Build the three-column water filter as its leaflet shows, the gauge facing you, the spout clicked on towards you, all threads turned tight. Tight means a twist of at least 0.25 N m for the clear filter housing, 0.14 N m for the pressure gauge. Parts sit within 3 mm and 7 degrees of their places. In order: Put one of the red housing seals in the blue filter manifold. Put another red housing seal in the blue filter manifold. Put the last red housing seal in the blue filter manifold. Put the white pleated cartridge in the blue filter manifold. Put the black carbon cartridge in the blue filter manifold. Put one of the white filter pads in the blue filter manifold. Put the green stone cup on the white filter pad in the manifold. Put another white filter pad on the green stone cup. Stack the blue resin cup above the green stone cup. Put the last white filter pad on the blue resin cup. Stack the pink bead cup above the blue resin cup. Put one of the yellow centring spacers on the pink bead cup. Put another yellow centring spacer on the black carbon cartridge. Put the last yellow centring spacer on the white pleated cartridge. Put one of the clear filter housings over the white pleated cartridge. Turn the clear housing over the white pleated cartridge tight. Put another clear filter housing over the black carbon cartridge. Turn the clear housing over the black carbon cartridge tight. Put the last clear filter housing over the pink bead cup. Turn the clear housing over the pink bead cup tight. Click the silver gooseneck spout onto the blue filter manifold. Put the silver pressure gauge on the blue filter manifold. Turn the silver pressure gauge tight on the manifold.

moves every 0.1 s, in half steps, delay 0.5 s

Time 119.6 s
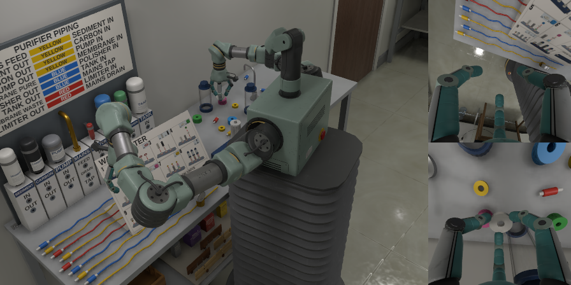C537 R492780725499600500409499458039t500474646i525513646m475513646e556718692 L423723506500600500486500599069t500543647i537479647m463479647e453689446

R596456416498450499500
R599464416498446499500
R600468414498444499500
R600472414497446500500m508498498
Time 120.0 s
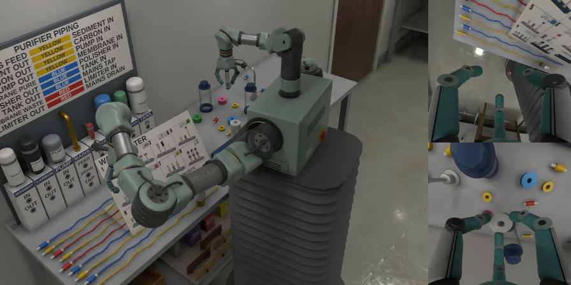C537 R504762715499600501417500444039t500474646i525513646m475513646e572709695 L423723506500600500486500599069t500543647i537479647m463479647e453689446

R601476413497448500500
R595484418498456499500
R585498428498466499500
R565512446498476499500
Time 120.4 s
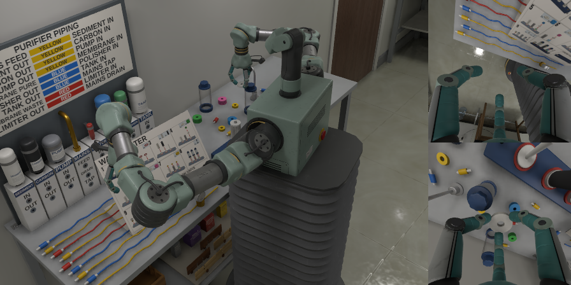C537 R519756702499600501436500423039t500474646i525513646m475513646e586706694 L423723506500600500486500599069t500543647i537479647m463479647e453689447

R540524465498486499500
R520524483
R508514493
hold
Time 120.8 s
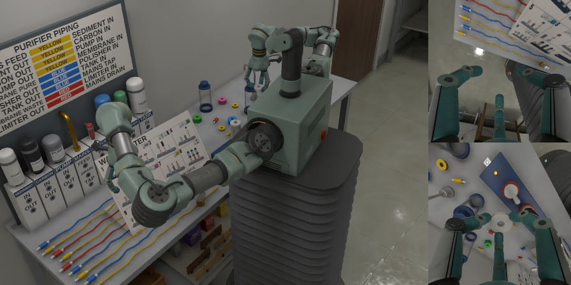C537 R538753685499600501464500407039t500474646i525513646m475513646e608703688 L423723506500600500486500599069t500543647i537479647m463479647e453689447

Ri492499498
hold
hold
Ri493498498
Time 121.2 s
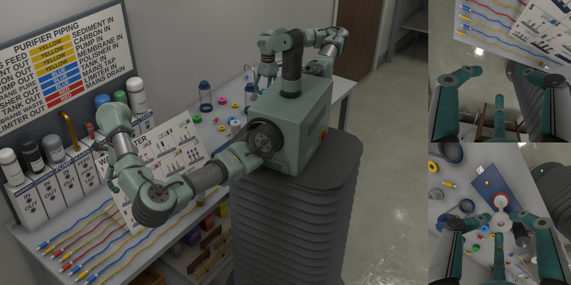C537 R543757681500600500470500405039t500474646i525513646m475513646e613703686 L423723506500600500486500599069t500543647i537479647m463479647e453689447

hold
hold
R500512497
R500524497
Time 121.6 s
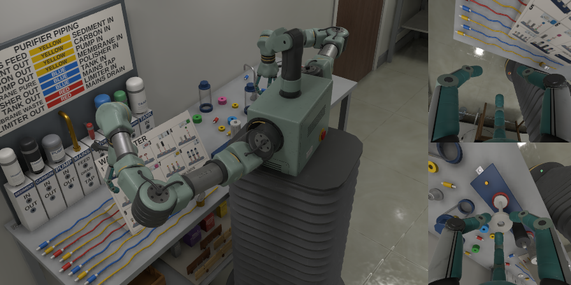C537 R543757681500600500470500405039t500474646i525514646m475513646e614703686 L423723506500600500486500599069t500543647i537479647m463479647e453689447

R501538496m508498497
R501546498
R501566498
R501586498
R501594498
R503588500
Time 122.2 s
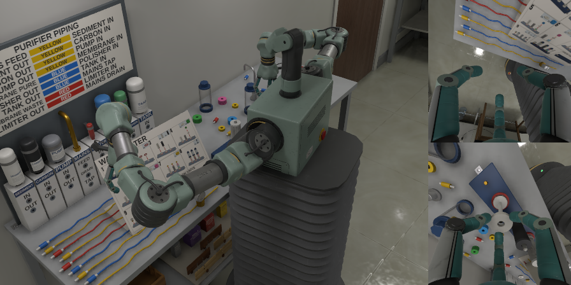C537 R543760681500600500470500405039t500475646i525514646m475513646e613703686 L423723506500600500486500599069t500543647i537479647m463479647e453689447

R503564500
R502542497m508499498
R501520498
hold
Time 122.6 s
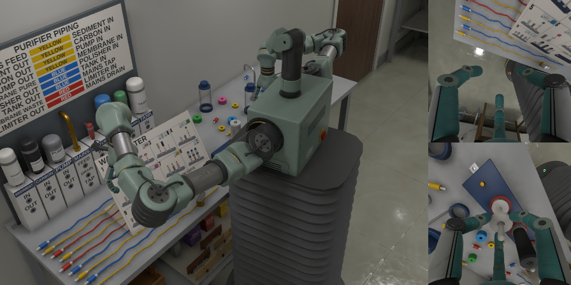C537 R543775680500600500469500405039t500474646i525514646m475513646e612706686 L423723506500600500486500599069t500543647i537479647m463479647e453689447

hold
hold
Ri494498498m506498498
R503496500t500501500i498499500m502499500
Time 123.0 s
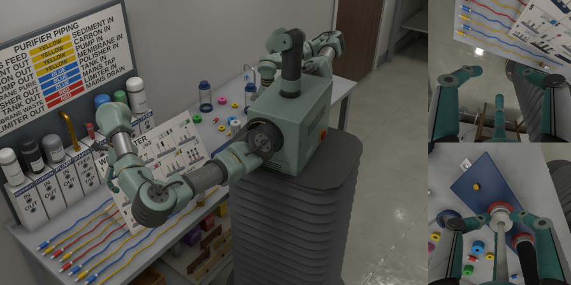C537 R543785680500600500470500405039t500475646i525514646m475513646e611708687 L423723506500600500486500599069t500543647i537479647m463479647e453689447

Rt500499500i501500500m499500500
R501496498t500498500i502501500m498501500
R501496498t500496500i503502500m497502500
Rt500495500i504503500m497503500
Rt500491500i505504500m494504500
Rt500492501m495504500
hold
Rt500497501i502501500
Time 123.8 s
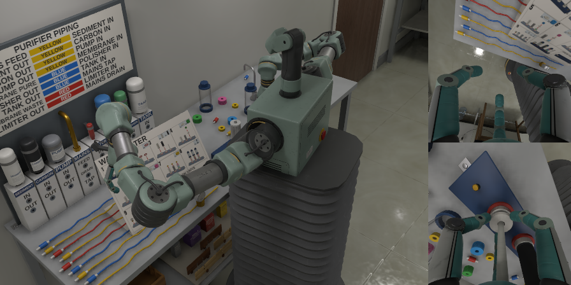C537 R543785680500600500469500405042t500473646i527514646m473514647e611708687 L423723506500600500486500599069t500543647i537479647m463479647e453689447

Ri501501500
Rt500499500
R501494498
R501476498
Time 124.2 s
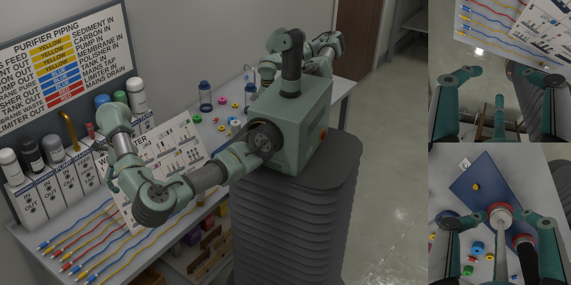C537 R543785680500600500470500405057t500464646i532518646m468518647e611708687 L423723506500600500486500599069t500543647i537479647m463479647e453689447

R495454496
R482424494500498500500
R461406489
R433404486500496500500
R409416483500494500500e401498537
R389436486500490500500
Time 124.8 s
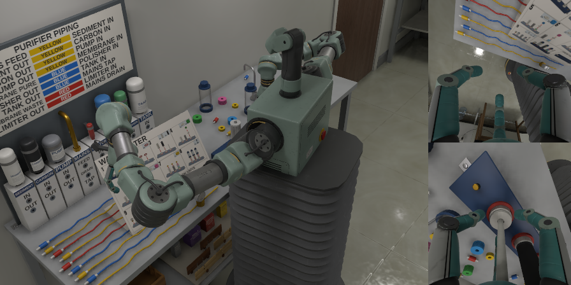C537 R543783680500600500469500405060t500462647i533519646m467519647e611707687 L423723506500600500486500599069t500543647i537479647m463479647e453689447

R378456490500488500500
R372476498500488500500
R372490506500486500500
R372500516500486500500
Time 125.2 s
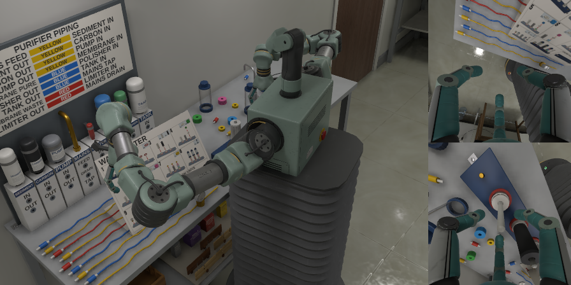C537 R535767679500600500471500404060t500462647i533519646m467519647e602707691 L423723506500600500486500599069t500543647i537479647m463479647e453689447

R374506527500486500500
R376510538502486501500
R380512546502486501500
R386520555502486501500
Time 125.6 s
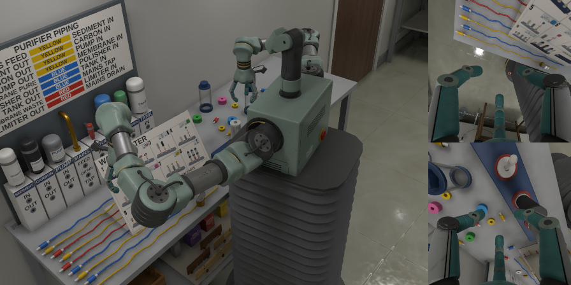C537 R512760678500600500478500402060t500462647i533519646m467519647e577707695 L423723506500600500486500599069t500543647i537479647m463479647e453689447

R391530561500488503500
R404550564502490504500
R419570560
R443588548503496502500
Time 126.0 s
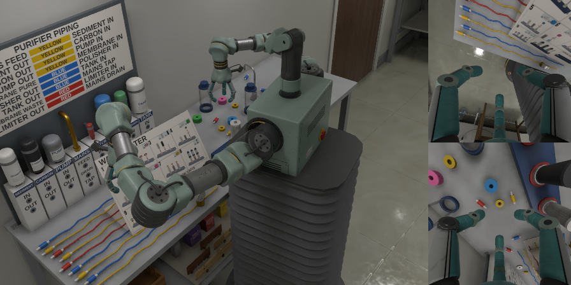C537 R488761683501600499487499401060t500462647i533519646m467519647e555707693 L423723506500600500486500599069t500543647i537479647m463479647e453689447

R465594534
R484580518502498501500
R496558509
R502532504
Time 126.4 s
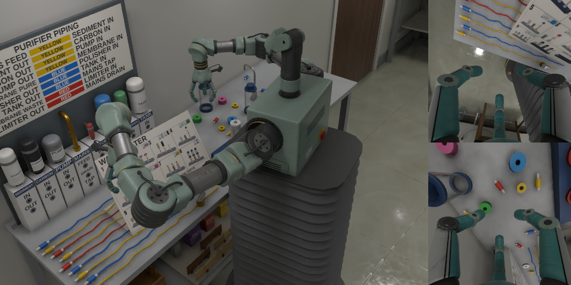C537 R468768693500600499494499400060t500462647i533519646m467519647e537710688 L423723506500600500486499599069t500543647i537479647m463479647e453689446

hold
hold
hold
hold
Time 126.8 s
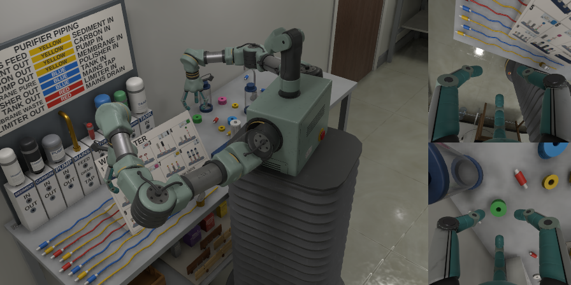C537 R462782699501600499496499400060t500462647i533519646m467519647e530716684 L423723506500600500486499599069t500543647i537479647m463479647e453689446

hold
hold
hold
hold
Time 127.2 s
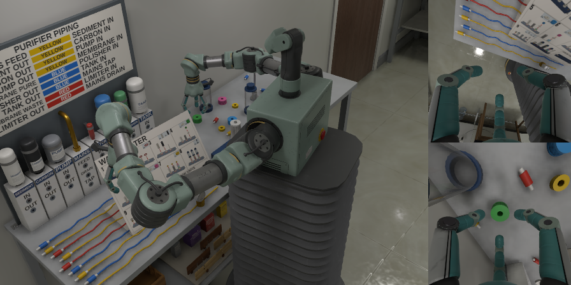C537 R462787699500600500496500400060t500462647i533519646m467519647e530719683 L423723505500600500486499599069t500543647i537479647m463479647e453689446

R504498501
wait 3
R504512498
R504528498
R504546498
R503552500
R503546500
R504534501
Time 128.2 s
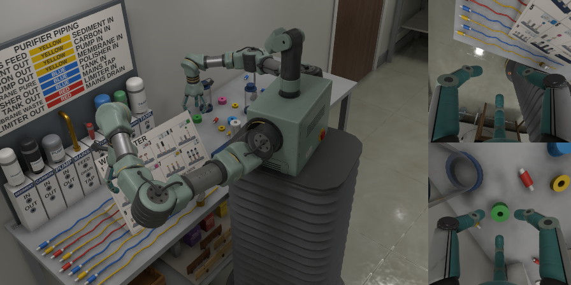C537 R462787700500600500496500400060t500462647i533519646m467519647e530719683 L423723505500600500486499599069t500543647i537479647m463479647e453689446

R503516500
hold
hold
hold
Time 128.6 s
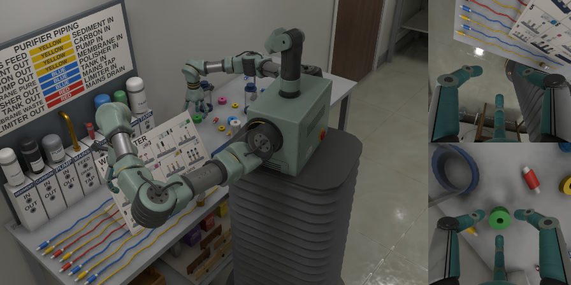C537 R462796699500600500496500400060t500462647i533519646m467519647e529724681 L423723506500600500486499599069t500543647i537479647m463479647e453689446

Rt500505500i497498500m504498500
Rt500512500i490494500m511494500
Rt500512500i490494500
Rt500511500i490494500m511494500
Ri496498500m505497500
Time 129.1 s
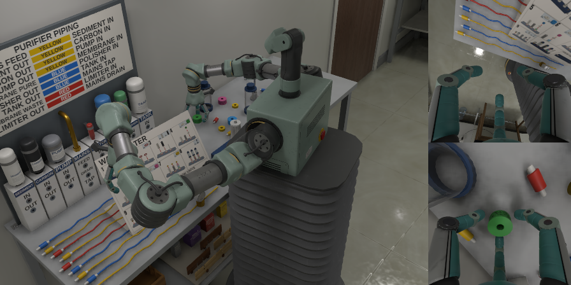C537 R462799699500600500496500400060t500462647i533519646m467519647e529725681 L423723505500600500486499599069t500543647i537479647m463479647e453689446

Rt500503499i497499499m503498499
Rt500506497i493496496m507496496
Rt500509496i488493495m512493494
R504496498
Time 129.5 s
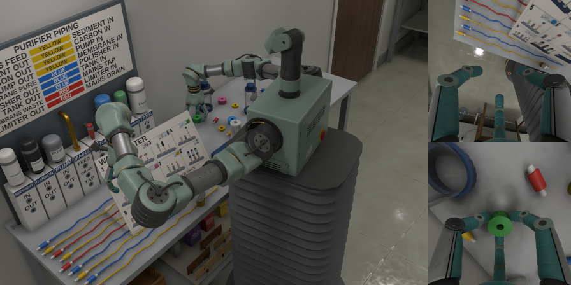C537 R462799699500600500496500400040t500473647i525514647m475514647e529725681 L423723505500600500486499599069t500543647i537479647m463479647e453689446

R508478493
R515456486
R528432471500504500500
R547420455500506500500
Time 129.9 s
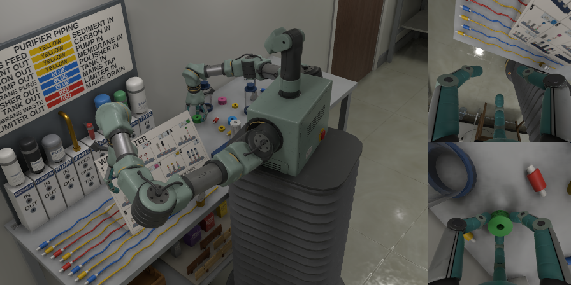C537 R462799699500600500496500400038t500474647i524514646m476514647e529725681 L423723505500600500486499599069t500543647i537479647m463479647e453689446

R565412451500510500500
R578414461500514500500
R583414489498518499500
R581418517498518499500
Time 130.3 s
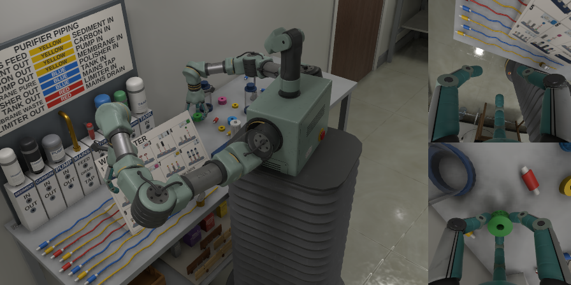C537 R464792697500600500495500400037t500474647i524514646m476513646e533722684 L423723506500600500486500599069t500543647i537479647m463479647e453689446

R571428545498516499500
R559444558498512499500
R541468552498508499500
R526490539
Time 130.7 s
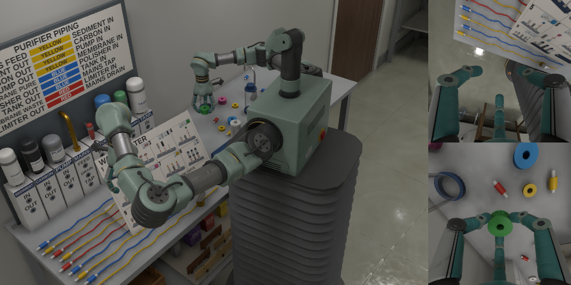C537 R474779690500600501489501401037t500474647i524514646m477513646e543717689 L423723505500600501486499599069t500543647i537479647m463479647e453689446

R515500521
hold
R502498501
hold
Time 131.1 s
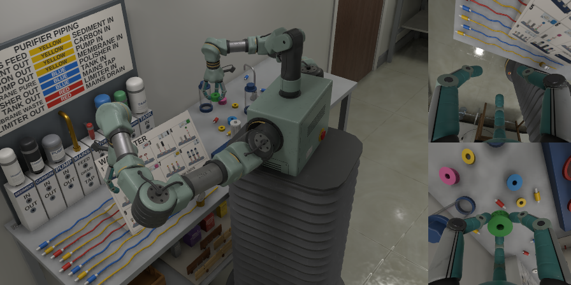C537 R486767698500600500480500402037t500474647i524514646m477513646e556709694 L423723506500600500486500599069t500543647i537479647m463479647e453689446

R501498498
hold
hold
hold
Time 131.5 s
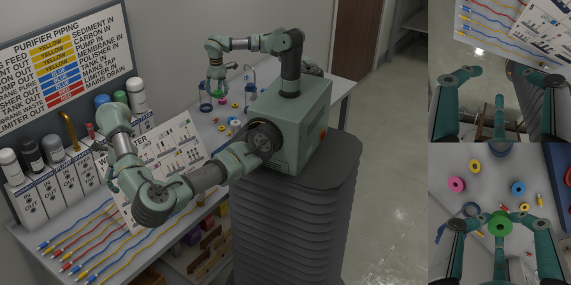C537 R489767702500600500479500402037t500474647i524514646m477513646e559708694 L423723506500600500486500599069t500543647i537479647m463479647e453689447

R501498498
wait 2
B497503495
B488512482
B478524465
Ri490493496m512495496 B471533452
B468536449
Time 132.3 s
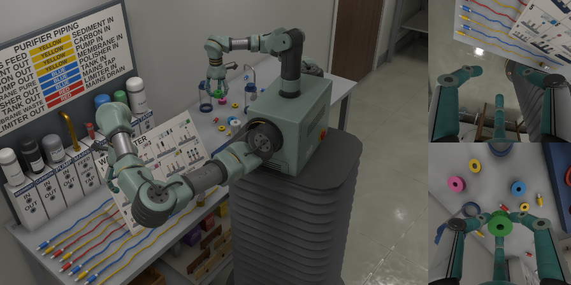C537 R488767702500600500479500402037t500474647i524514646m477513646e559708694 L423723506500600500486500599069t500543647i537479647m463479647e453689446

B471532456
B480521470
hold
hold
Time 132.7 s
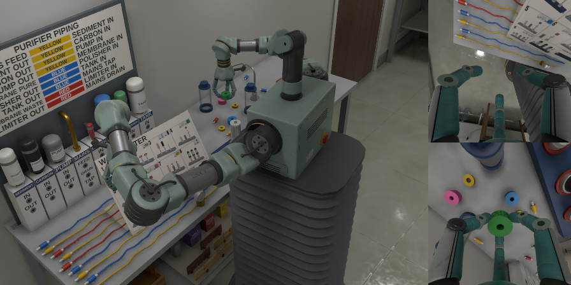C537 R501768699500600499472500404037t500474647i524514646m477513646e568708687 L421723508500600500493500600069t500543647i537479647m463479647e450689445

hold
hold
hold
hold
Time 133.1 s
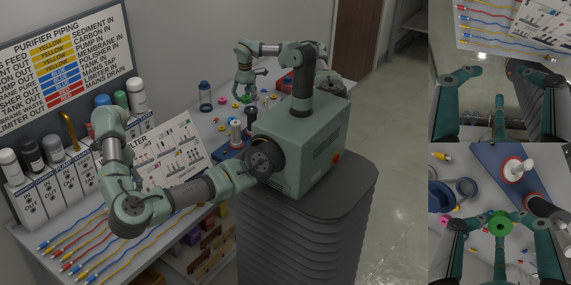C537 R520766684500600501462501408037t500474647i524513646m477514647e587709666 L420723503500600501504499600069t500543647i537479647m463479647e439688443

hold
hold
hold
Rm511494496
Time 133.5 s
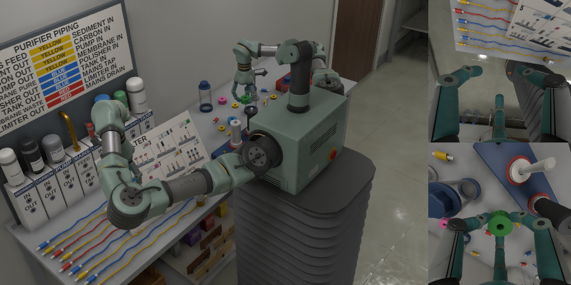C537 R519768688500600500462500408037t500474647i524513646m477514647e587708667 L420723507500600500503500600069t500543647i537479647m463479647e439689442

hold
hold
R507478495
R514462494500498500500
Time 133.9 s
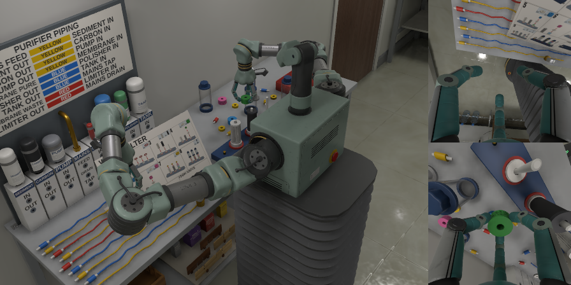C537 R519767687500600500462500408037t500474647i524513646m477514647e587708667 L420723506500600501503499600069t500543647i537479647m463479647e439689442

R532446489500496500500
R554442484500492500500
R578444476500486500500
R592452471499482502500
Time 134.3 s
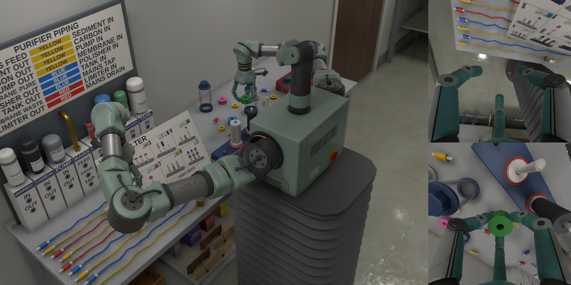C537 R520767687500600500462500408037t500474647i524513646m477514647e587708667 L420723506500600501503499600069t500543647i537479647m463479647e439689442

R587468471499484502500i489495496m510493496
R573482478498488499500
R547500485498492499500
R527510491
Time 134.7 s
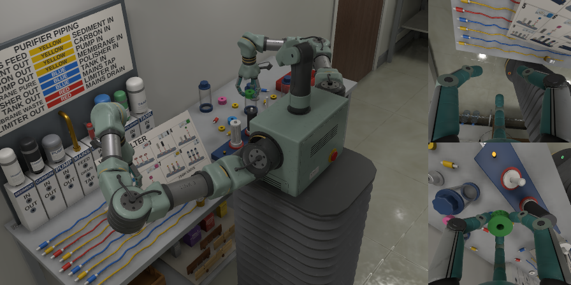C537 R528757684500600500466500406037t500474647i524513646m477514647e596703667 L420723506500600500503500600069t500543647i537479647m463479647e439689442

R512510494
R506504496
hold
Ri490493496m512495496
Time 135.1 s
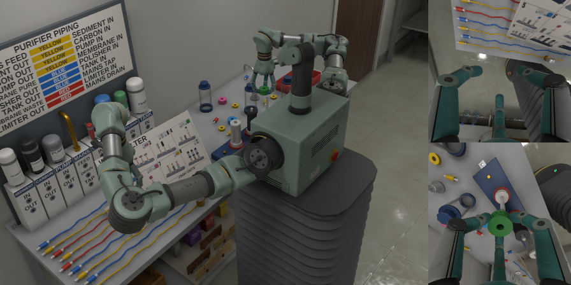C537 R541753680499600500474500403037t500474647i523514646m476513647e608701664 L420723506500600501503499600069t500543647i537479647m463479647e439689442

hold
hold
hold
R500512500
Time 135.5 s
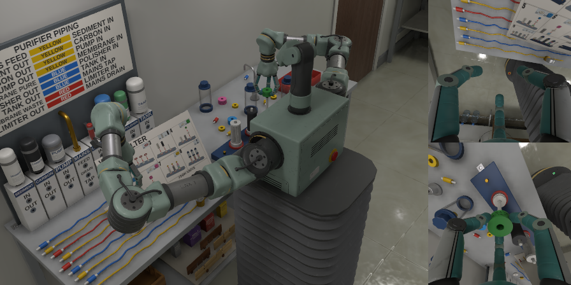C537 R543755680500600500475500403037t500474647i523514646m476513647e611702663 L420723506500600500503500600069t500543647i537479647m463479647e439689442

R499526502
R501538503
R502546501
R503566499
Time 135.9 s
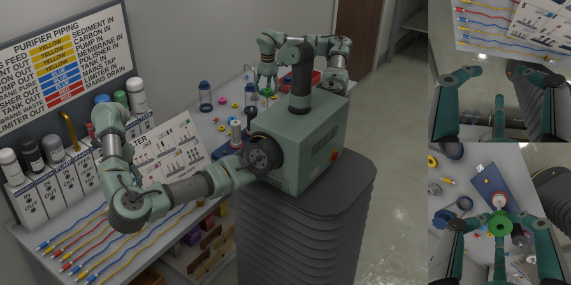C537 R543755680500600500475499403037t500474647i524513646m477514647e611702663 L420723506500600500503500600069t500543647i537479647m463479647e439689442

R503586499
R501594498
R501590498
R501568498m511493495
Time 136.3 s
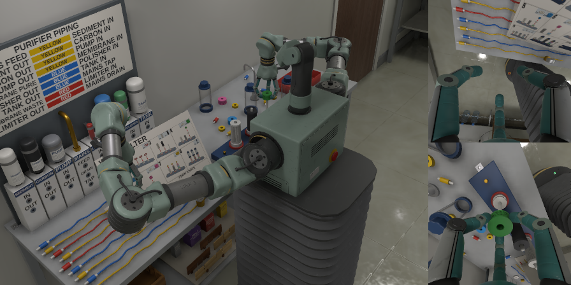C537 R543761680500600499475499403037t500474647i524513646m477514647e611705663 L420723506500600500503500600069t500543647i537479647m463479647e439689442

R501546498
R501520498
hold
R504500497
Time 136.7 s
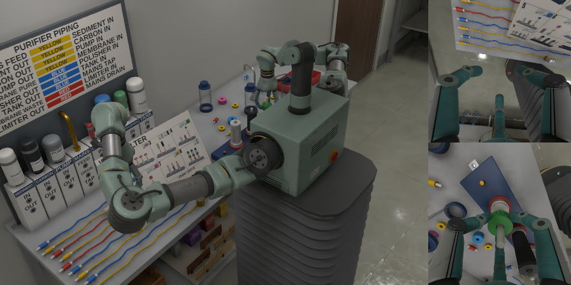C537 R543776680500600499475499403037t500474647i524513646m477514647e611710663 L420723506500600500503500600069t500543647i537479647m463479647e439689442

hold
R503500499
hold
R503498499
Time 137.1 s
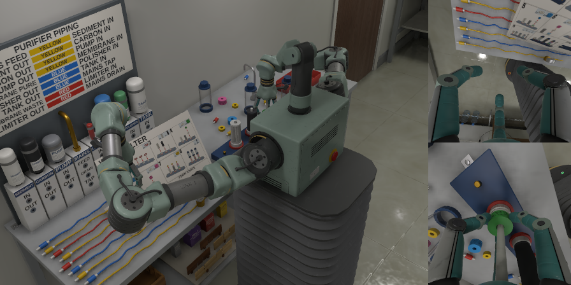C537 R542784680500600500475500403037t500474647i524513646m477513646e610714663 L420723506500600501503500600069t500543647i537479647m463479647e439689442

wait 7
Ri490495496m510494496
Rt500504498i495497498m505497498
Rt500499500i501500500m500500501
Rt500498500i502501500m499501500
Rt500497500i503501500m498501500
Rt500496500i503502500m497502499
Rt500491500i507504500m492504500
Ri505503500m493504500
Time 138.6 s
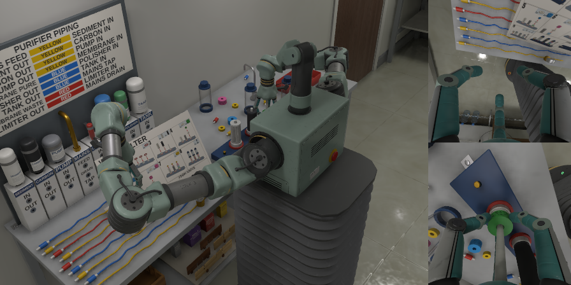C537 R543784680500600500475500403040t500473647i525514647m475514647e611714663 L420723506500600500503500600069t500543647i537479647m463479647e439689442

Rm495503500
hold
Ri501501500
hold
hold
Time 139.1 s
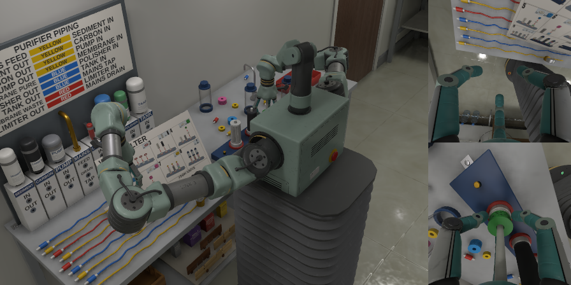C537 R543784680500600500475499403051t500467647i529517647m471516647e611714663 L420723506500600500503500600069t500543647i537479647m463479647e439689442

R502486501
R504468502
R508442511
R515422525
R527414544
R541418562
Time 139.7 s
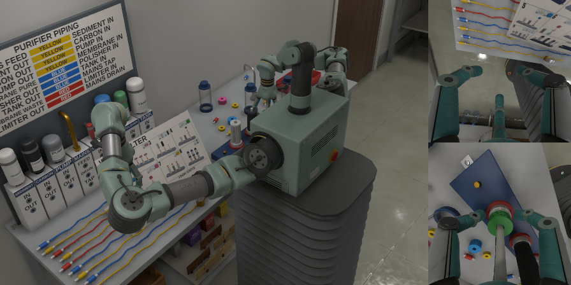C537 R543783680500600500475499403058t500463647i532519647m468518647e611714663 L420723506500600500503500600069t500543647i537479647m463479647e439689442

R558432573
R573446578
R589464574501500498500
R599476566
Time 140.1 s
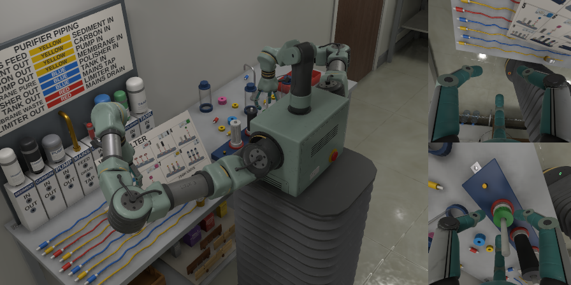C537 R545771684499600500475500403058t500463647i532519647m468518647e612709663 L420723506500600500503500600069t500543647i537479647m463479647e439689442

R608492552
R613506537
R613526519
R608544506 L501498498
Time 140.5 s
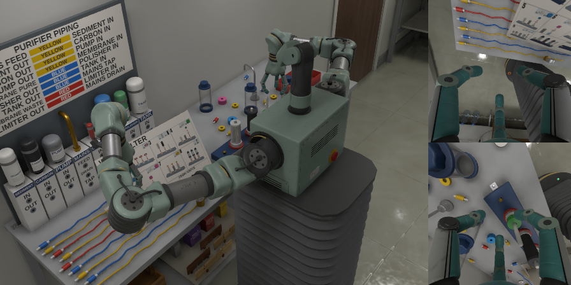C537 R557761698499600499475499403058t500463647i532519647m468518647e617704661 L420723506500600500503500600069t500543647i537479647m463479647e439689442

R595566497
R577584493
R555594491
R535594492
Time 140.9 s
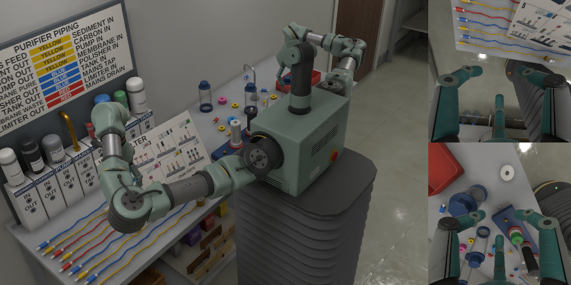C537 R577762706500600499475499403058t500463647i532519647m468518647e627704657 L420723506500600500503500600069t500543647i537479647m463479647e439689442

R519580494
R508558497502498501500
R504534497
hold
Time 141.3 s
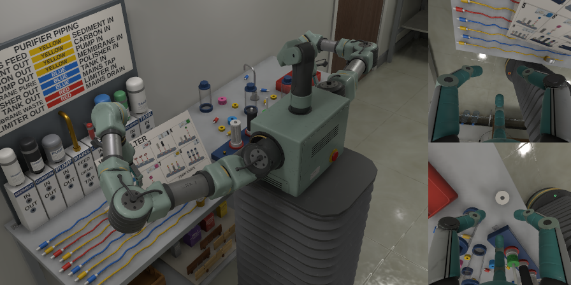C537 R591774706500600500475500403058t500463647i532519647m468518647e635705653 L420723506500600500503500600069t500543647i537479647m463479647e439689443

hold
hold
hold
hold
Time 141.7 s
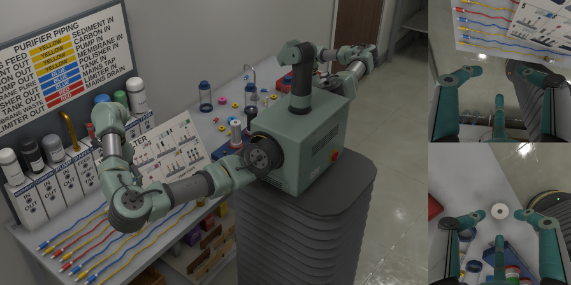C537 R594789705500600500476500403058t500463647i532519647m468519647e635708652 L420723506500600500503500600069t500543647i537479647m463479647e439689443

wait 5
R499514497500502500500
R499532497
R499548497
R501548498
R501538498
R502524496
